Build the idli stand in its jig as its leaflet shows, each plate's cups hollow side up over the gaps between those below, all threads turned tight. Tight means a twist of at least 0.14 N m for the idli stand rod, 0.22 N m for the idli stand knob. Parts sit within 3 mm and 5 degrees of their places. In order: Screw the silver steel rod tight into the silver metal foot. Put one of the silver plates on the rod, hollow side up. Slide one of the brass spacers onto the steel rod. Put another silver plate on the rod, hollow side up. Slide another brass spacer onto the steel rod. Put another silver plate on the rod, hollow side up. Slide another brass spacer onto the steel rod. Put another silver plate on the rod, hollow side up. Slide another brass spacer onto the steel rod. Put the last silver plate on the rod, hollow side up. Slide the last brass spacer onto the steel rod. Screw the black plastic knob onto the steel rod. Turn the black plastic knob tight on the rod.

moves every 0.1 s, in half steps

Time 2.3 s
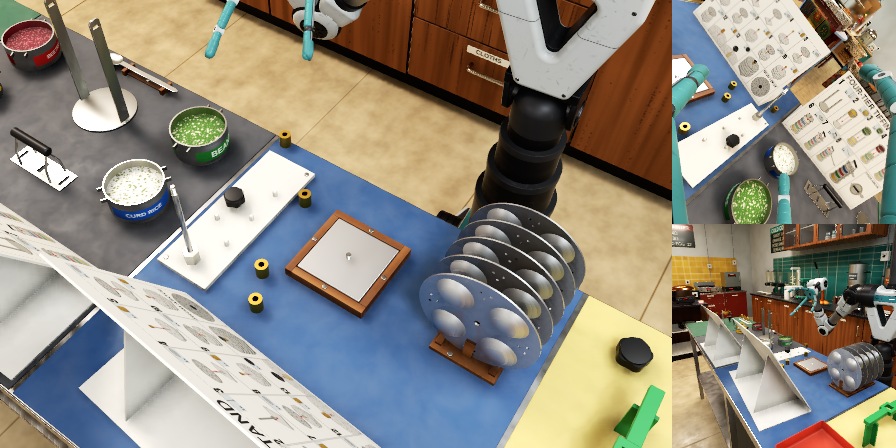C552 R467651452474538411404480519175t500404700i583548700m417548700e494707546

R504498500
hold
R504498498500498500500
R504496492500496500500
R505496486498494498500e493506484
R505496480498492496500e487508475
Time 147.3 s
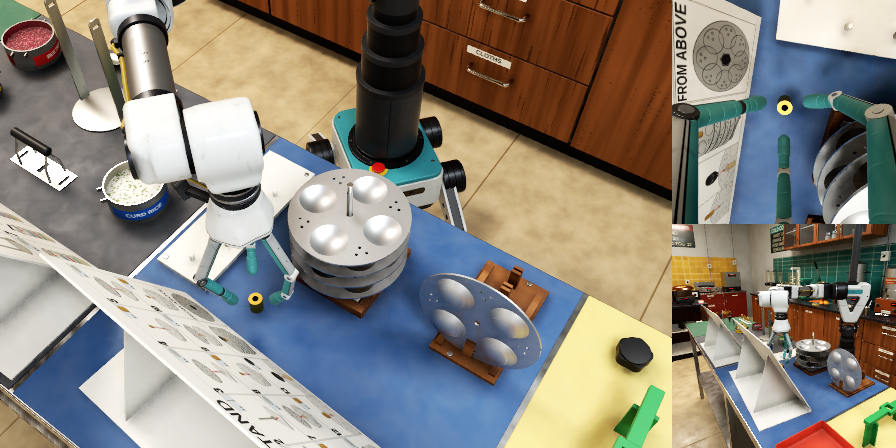C552 R472706384500600500583500556047t500471700i526515700m473516700e440633468

Ri496498500m505497500
Rt500503499i496498499m504498499
R502500502t500502500i498499500m503499500
R502514502t500504500i496498500m504498500
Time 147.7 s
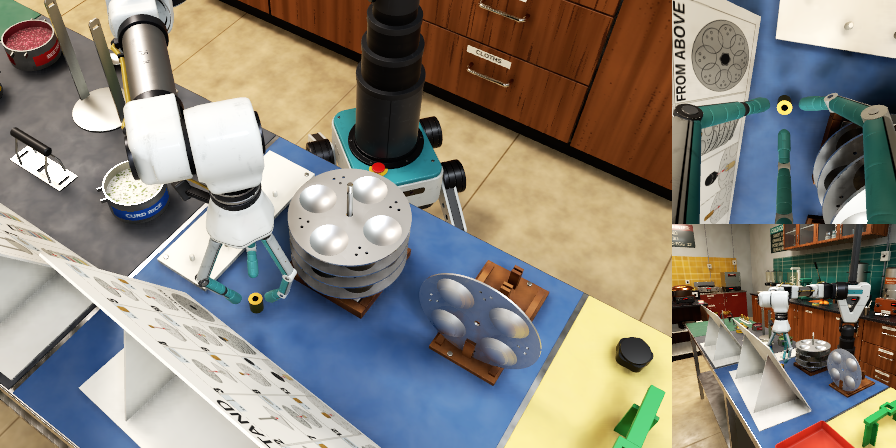C552 R472707384500600500583500556038t500476699i523513699m479513700e440633468

R504532504m503498500
R504542504t500501500i499499500
R502540504t500505499i494496499m507495498
R502526502t500500501i499499500m501500500
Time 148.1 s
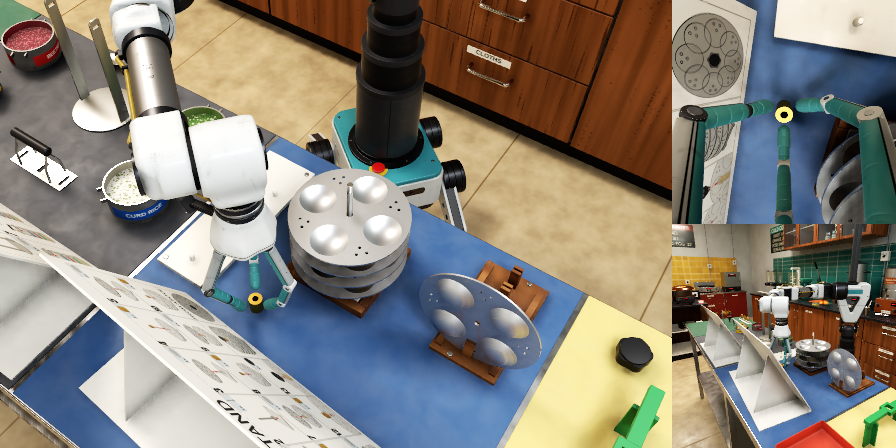C552 R472713384500600500583500556029t500479699i519511699m483510699e440636468

Rt500499500
Rm497502501
Rt500504499i498499500m502499500
Rt500505500i496498500m504497500
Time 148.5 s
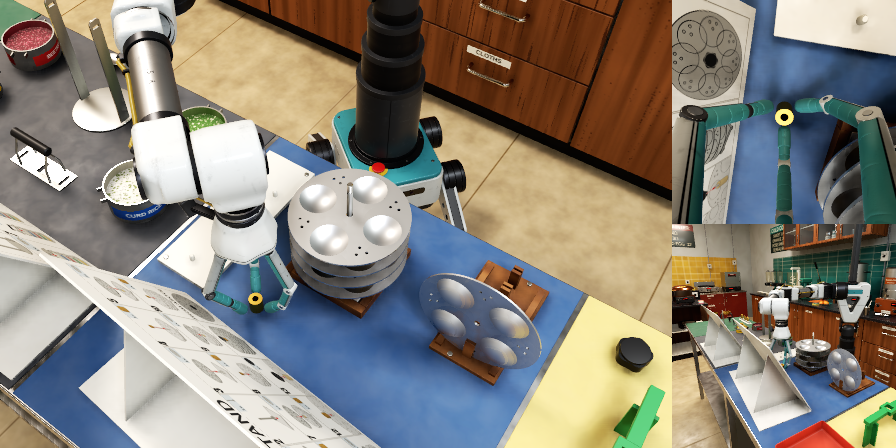C552 R472715384500600500583500556026t500481699i517510699m483510699e441637468

hold
Rt500504500i497498500m504497500
Rt500504500i497498500m504498500
Ri497498500
Rt500502499i497498499m504498499
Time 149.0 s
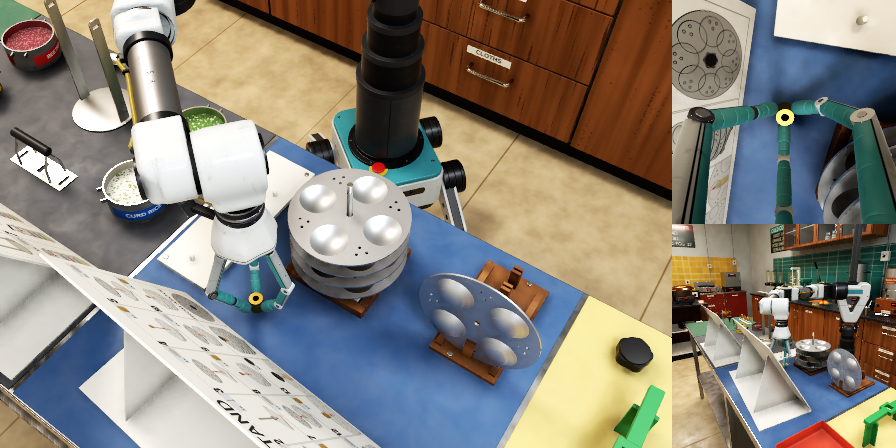C552 R472715384500600500583500556017t500486700i514508699m488507700e441637468

Rt500506497i492495496m509495496
Rt500507497i490494496m510494496
Ri491495497
hold
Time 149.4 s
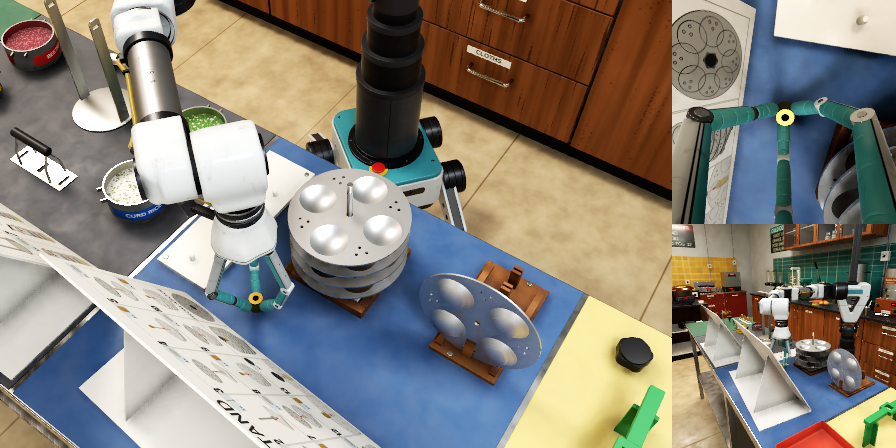C552 R472715384500600500583500556015t500487698i513508699m489506699e441637468

Rm509496497
hold
hold
Rt500503499i495497498m504498498
Rt500499500i499500500m500499500
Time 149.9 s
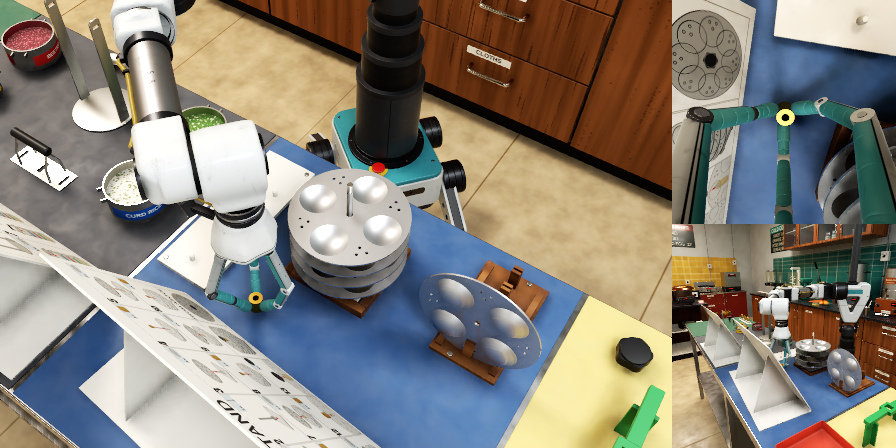C552 R472715384500600500583500556015t500486698i513508699m488506699e440637468

Ri501500500m499500500
Rt500499500i502501500m499501500
Rt500498500i502501500m498502500
Rt500497500i502501500m498502500
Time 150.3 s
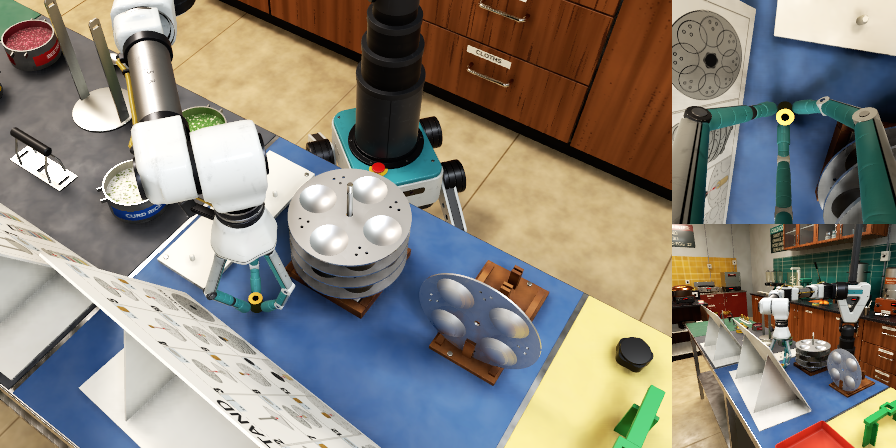C552 R472715384500600500583500556019t500484698i515509699m487507699e440637468

Rt500492500i507504500m492505500
Rt500492501i506503500
hold
Ri501501500m498502500
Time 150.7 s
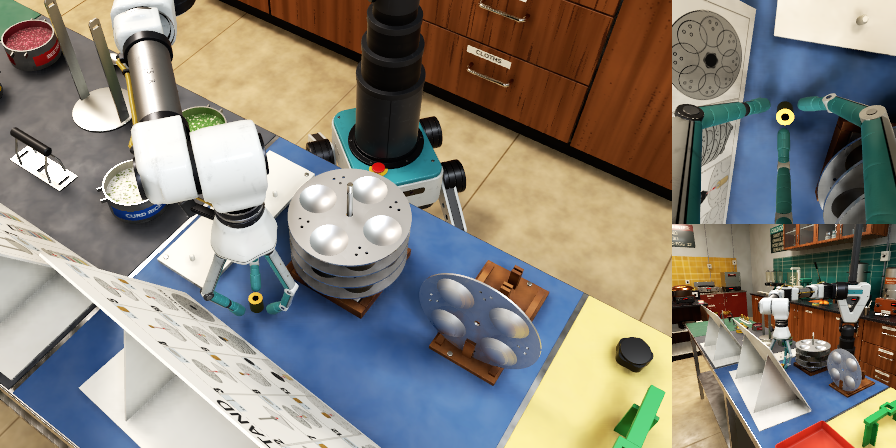C552 R472715384500600500583500556036t500476699i521512699m479512699e441637468

R502486504t500499500
R502468504
R500452504
R500446504e506476498
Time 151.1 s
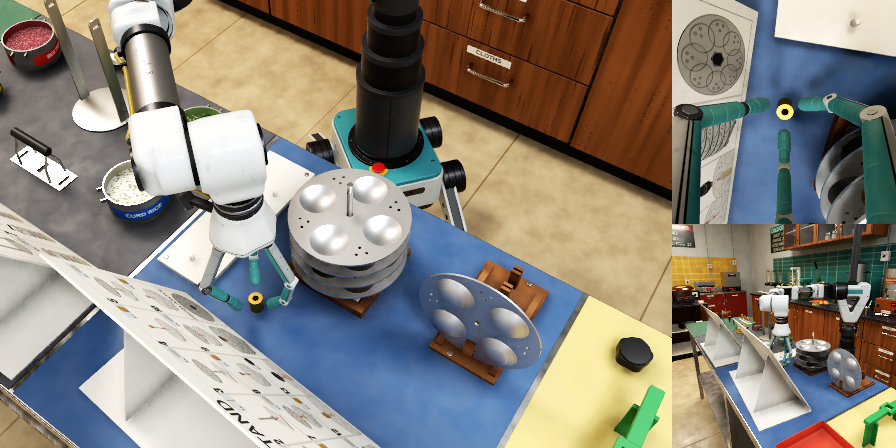C552 R472710384500600500583500556038t500475699i522513699m478513699e440635468

R502456504
R502472504
R502486504
hold
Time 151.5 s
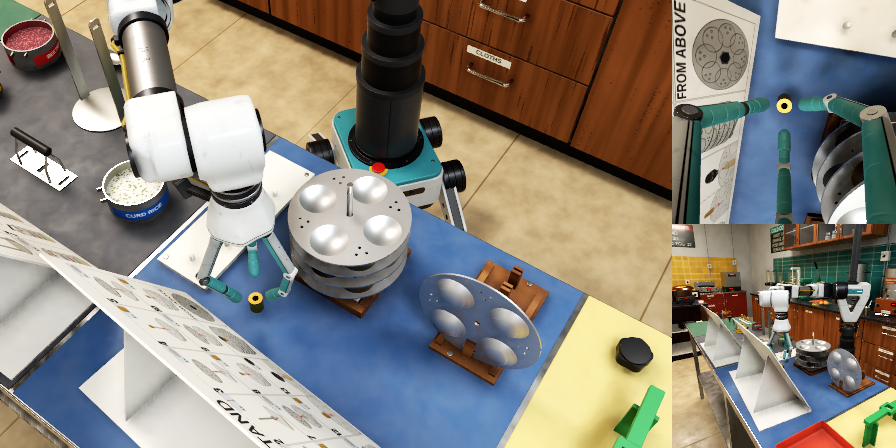C552 R472706384500600500583500556038t500475699i522513699m478513699e440632468

hold
hold
R502506502500490500500
R502516502500480500500t500502500i498499500m502499500
R502526504500472502500i497498499m503498499
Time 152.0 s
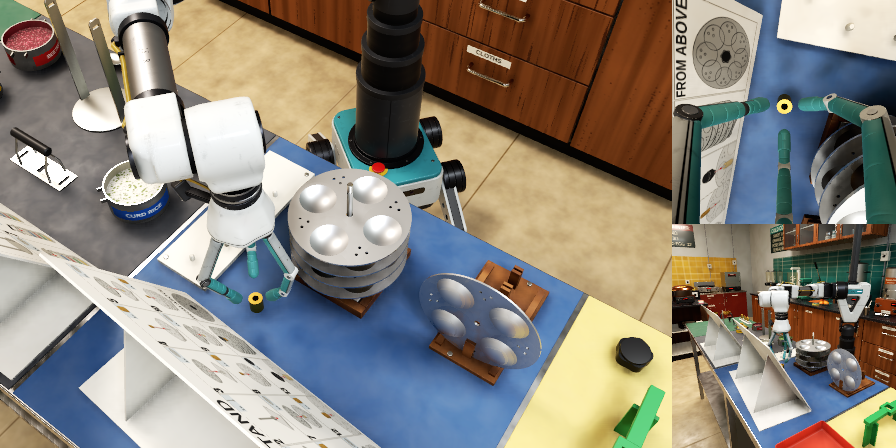C552 R472707384500600500580500560037t500475699i521513699m479513699e441633468

R500532504500470502500t500507498i492495498m508495498
R500536504500476500500t500500501i501500500m499500500
R500534504t500503500i497498500m503498500
R502522504t500499501i502501502m498501502
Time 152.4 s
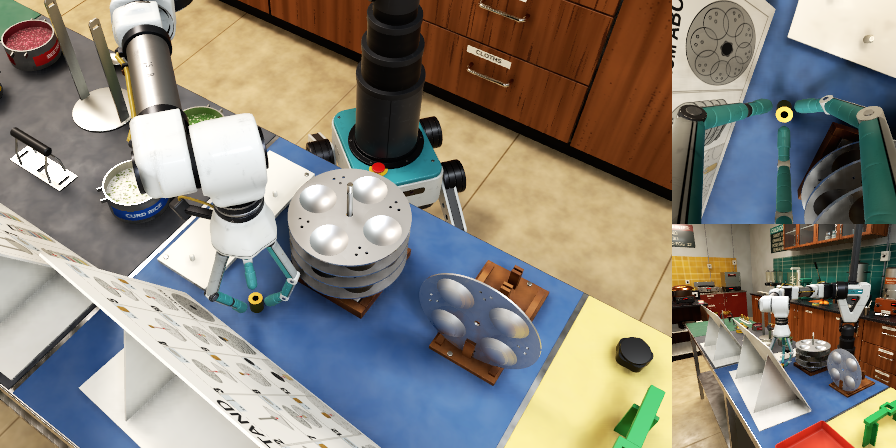C552 R472713384500600501571500570029t500479699i518510698m482510699e441635468

R502510504
hold
Rt500503500i497498500m503498500
Rt500505500i495497500m505497500
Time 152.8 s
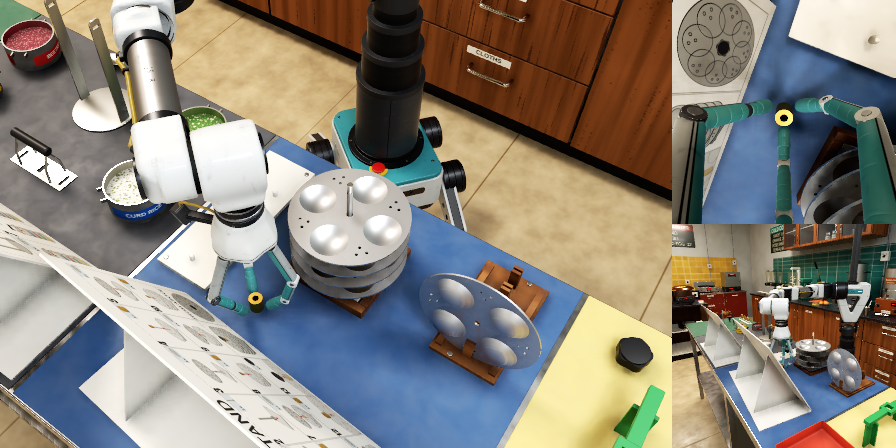C552 R472715384500600500571500571028t500480700i518510700m482510700e440636468

Rt500505500i495497500m505497500
Rt500505500i495497500m505497500
Rt500503499i496498498m505497498
Rt500507497i491495496m510495496
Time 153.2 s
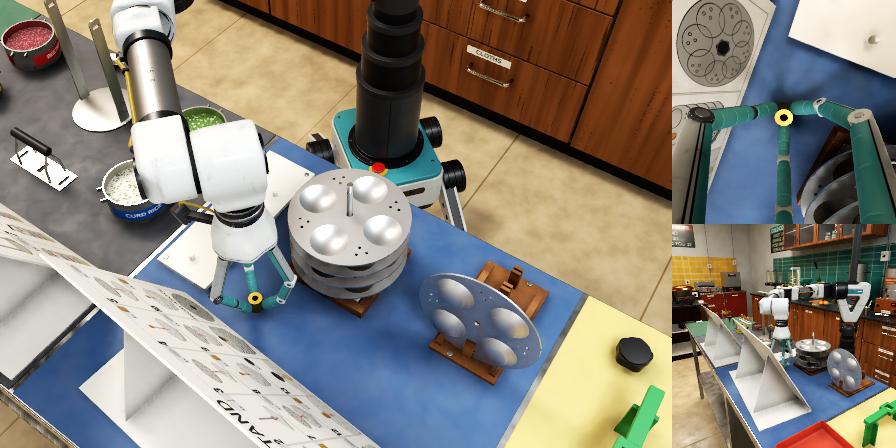C552 R472715384500600500571500571017t500485700i513507700m487507700e440636468

Rt500508497i489494495m511494495
Ri490494496
hold
hold
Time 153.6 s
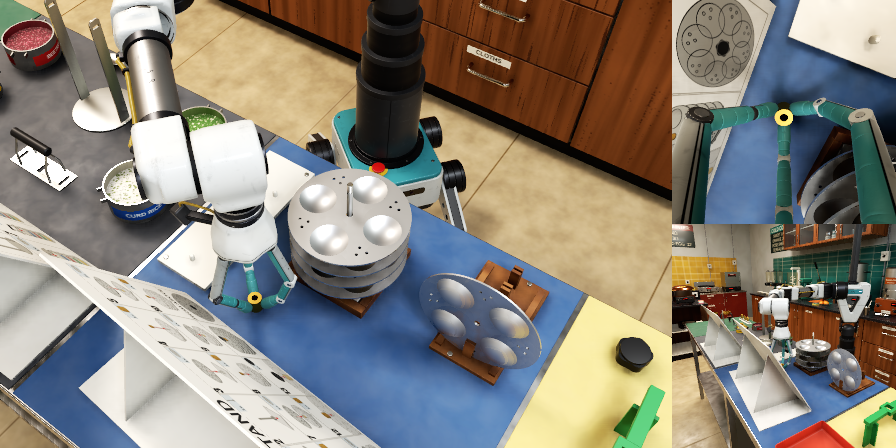C552 R472715384500600500571500571015t500486699i512507699m488507699e440636468

R502474502m509495497
R502448502500496500500
R502416502498494500500
R506392506500492500500
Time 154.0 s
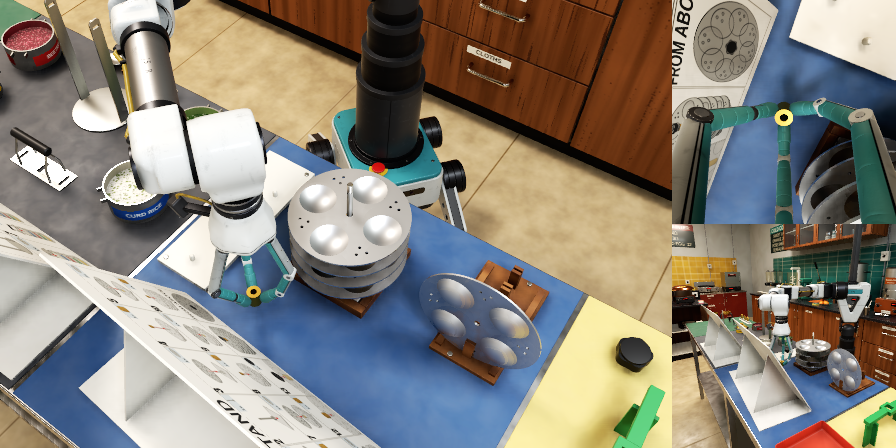C552 R472709384500600500570500572015t500486699i512507699m488507699e440634468

R517380513500492502500
R533374520500490502500
R551380530500490502500
R562388539500490500500
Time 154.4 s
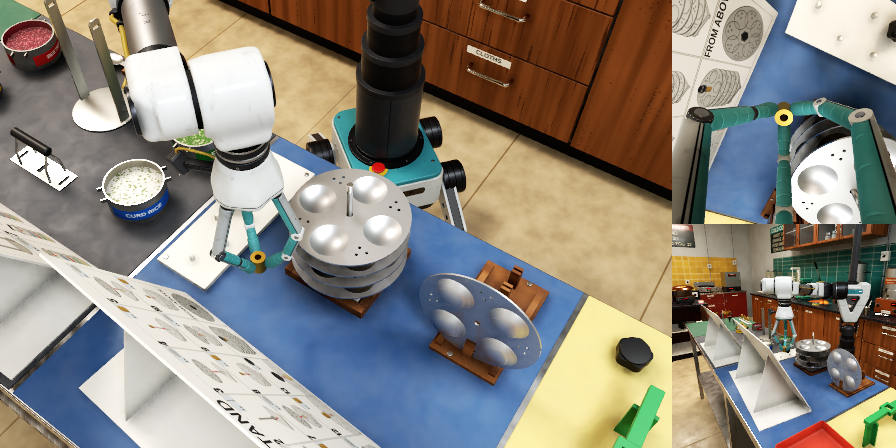C552 R475692386500600500566500575015t500486699i512507699m488507699e441625469

R574398546500490500500
R582404548500490500500
R588408552502490500500
R590410552502490500500e530460495
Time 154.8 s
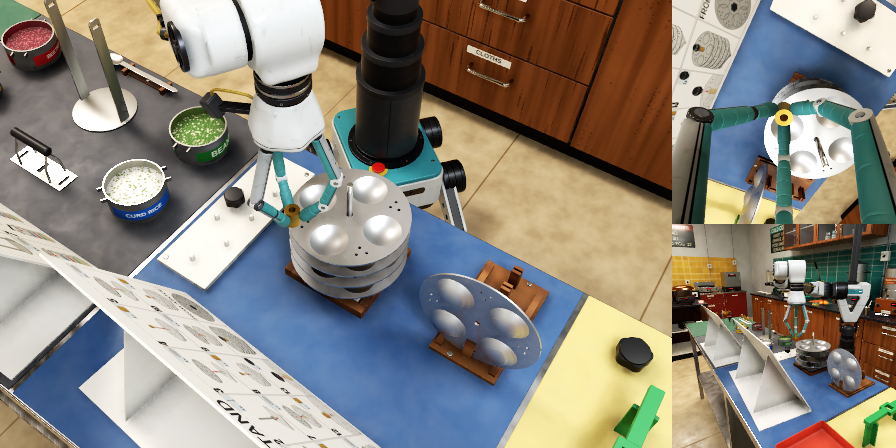C552 R489673393500600499562501579015t500486699i512507699m488507699e443619469

R586416552502490500500e530462495
R580420548500492500500e532464494
R564436541500494500500e528472493
R549452530500496500500e522482495
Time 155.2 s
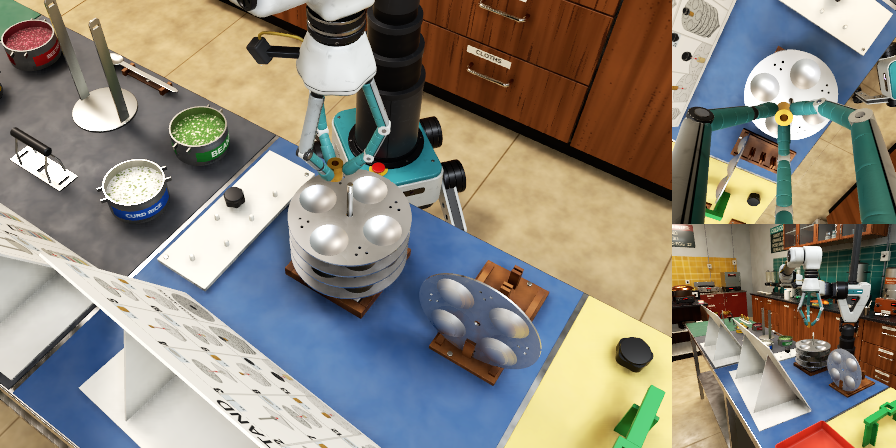C552 R502661401499600500558501582015t500486699i512507699m488507699e448612468

R529470519e514490497
Re508494498
hold
hold
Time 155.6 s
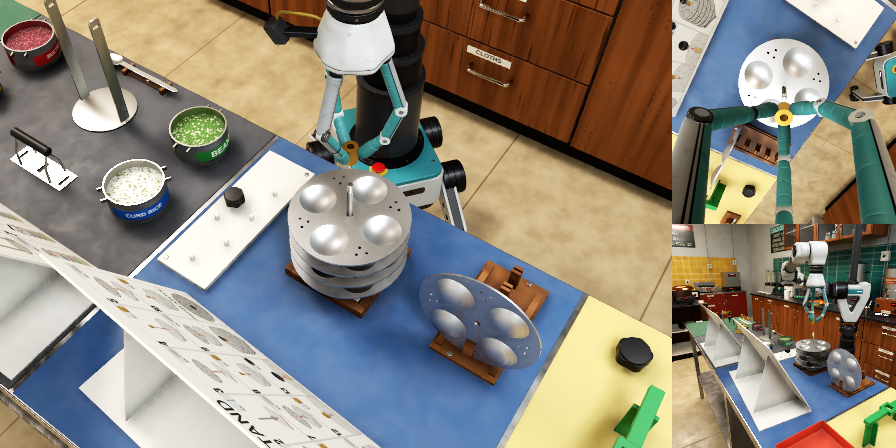C552 R505657403499600500557500582015t500486699i512507699m488507699e450610468

hold
hold
R502516504
R504534504
R504550502
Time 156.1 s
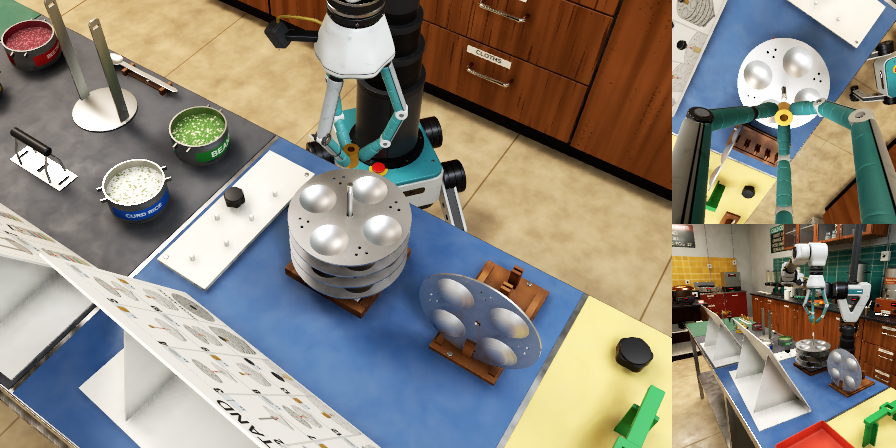C552 R505660403500600500557500582015t500486699i512507699m488507699e449611468

R502552502
R502544504
R500534504m509494497
R502526504
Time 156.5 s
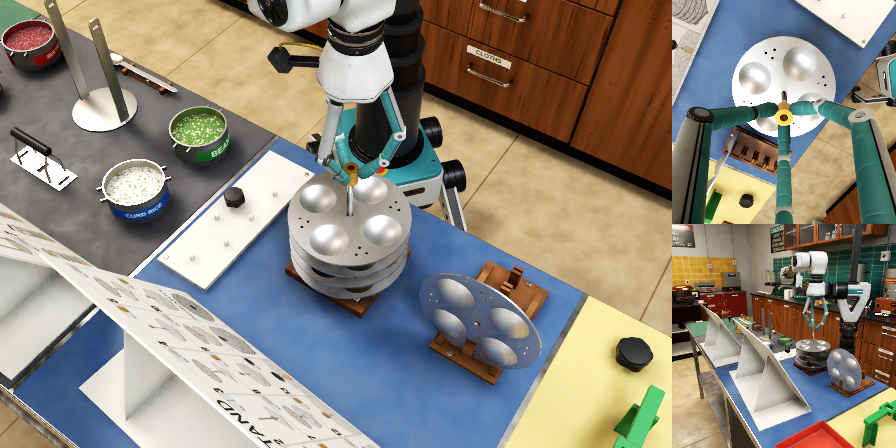C552 R505668403499600500557500582015t500486699i512507699m488507699e448615468

R502524504
R502526502
R502528504
R502522504
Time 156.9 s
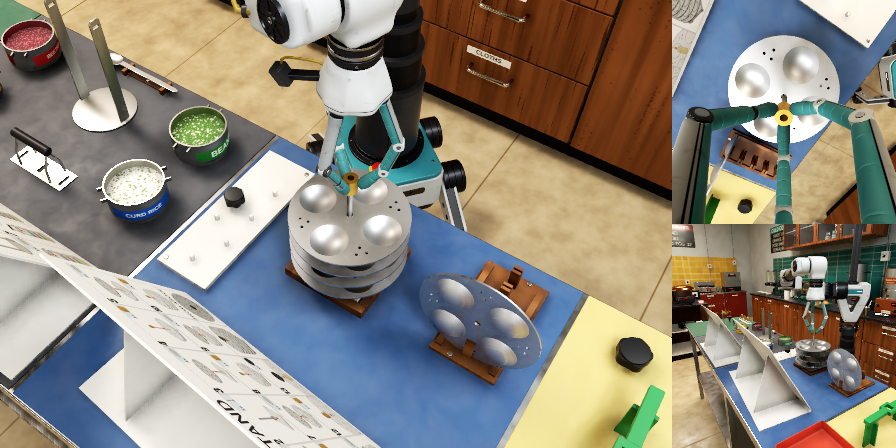C552 R505672403500600500557500582015t500486699i512507699m488506699e447617468

hold
hold
hold
hold
R502520502
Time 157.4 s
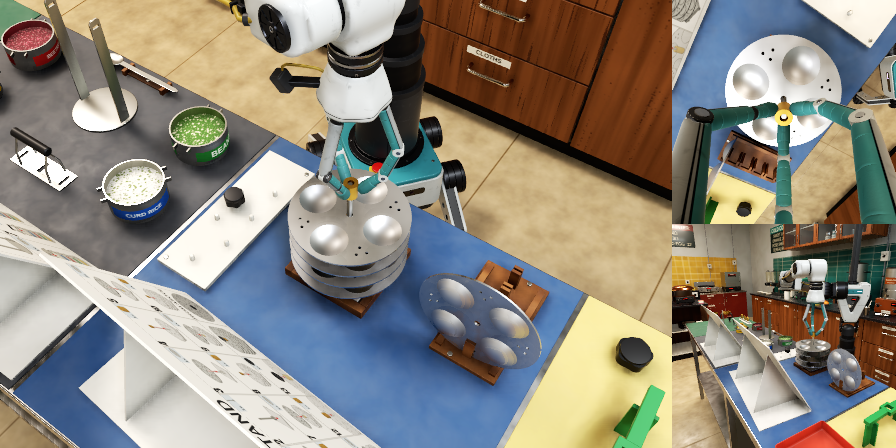C552 R505674403500600500557500582015t500486699i512507699m488506699e446618468

R502542502
R500558502
R500556502
R502536504
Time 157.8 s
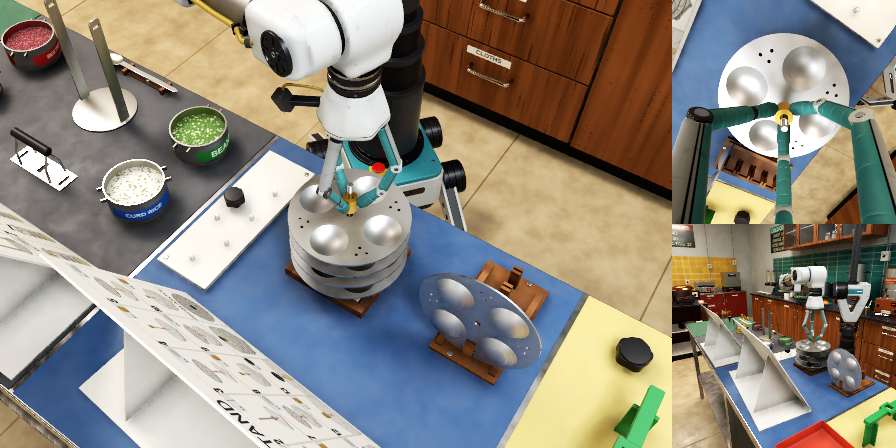C552 R505682403500600500557500582015t500486699i512507699m488506699e445622467

R502518504
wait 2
Rt500505499i493496498m507496497
Rt500502499i498499499m503499499
Rt500499500i501500500m499500500
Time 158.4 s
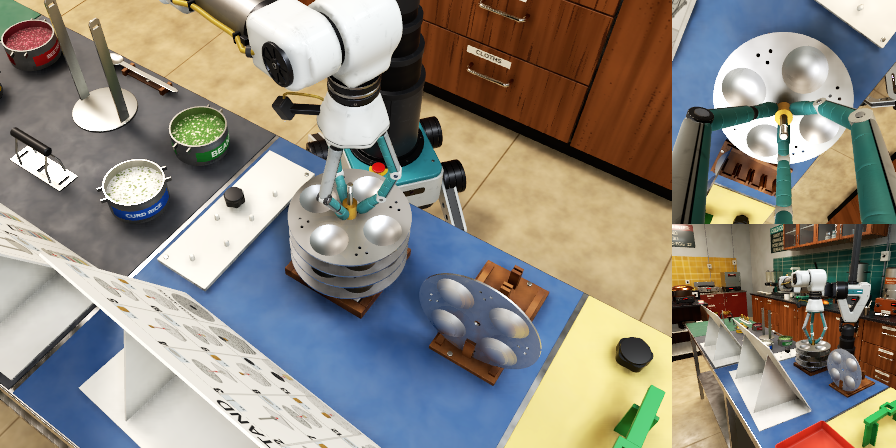C552 R505684403500600500557500582015t500486699i512507699m488506699e445623467

Rt500499500i501501500m499501500
Rt500498500i501501500m498501500
Rt500498500i502501500m498501500
Rt500494500i505503500m494503500
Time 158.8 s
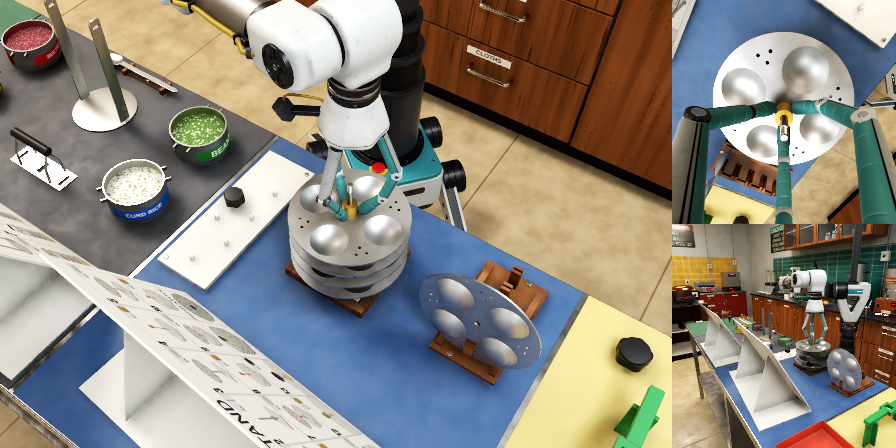C552 R505685403500600500557500582019t500484699i514508699m486508699e445623467

Rt500493500i506504500m493504500
Ri505503500
hold
R502492502t500497500i503502500m497502500
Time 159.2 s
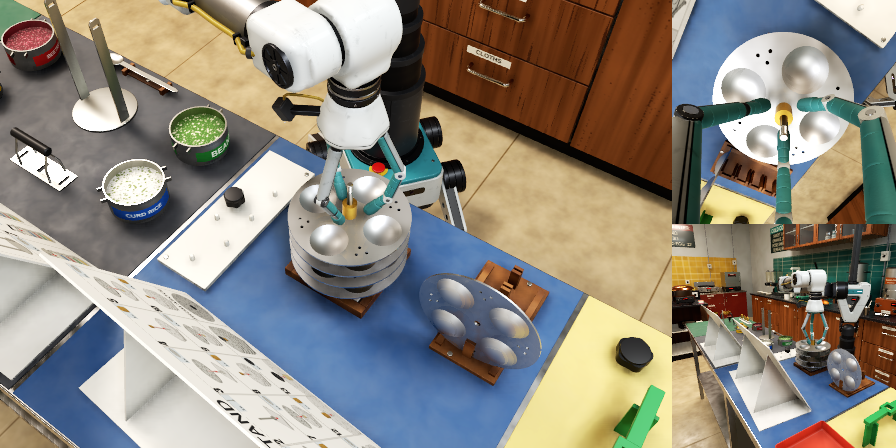C552 R505685403500600500557500582035t500476699i520512699m479512699e445623467

R502472502t500491500i507504500m493504500
R504444502t500487500i512507500m489507500
R512414499496498502500t500484500i514508500m487508500
R526398495490498506500t500484500i515508500m486509500
